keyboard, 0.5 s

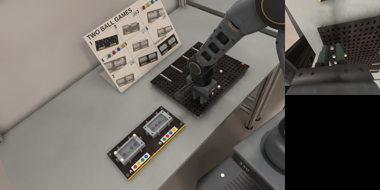R 93 704 503, 0 100 0, -67 0 75, 22. Base. Camera 751, -15 78 60, 98 19 0

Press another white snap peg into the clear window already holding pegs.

> d14 f11 w6
